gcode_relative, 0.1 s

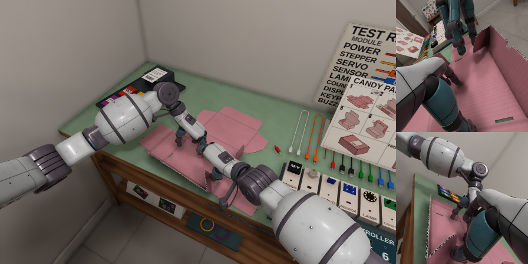R 657 15 880, 25 42 -87, 43 76 49, 47, tips 22 12 153, 21 104 154, 9 54 93. L 743 114 821, 0 0 -100, -4 100 0, 69, tips 22 3 152, 21 -118 154, 9 -54 91. Base. Camera 204 -183 1558, 62 31 -72, 46 -89 1

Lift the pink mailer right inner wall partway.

T1 G91 G1 X1.9 Y-14.3 Z-1.8 A-0.1 B0.0 C-2.2 S46.8
T2 G91 G1 X0.0 Y0.0 Z0.0 A0.0 B0.0 C0.0 S66.2
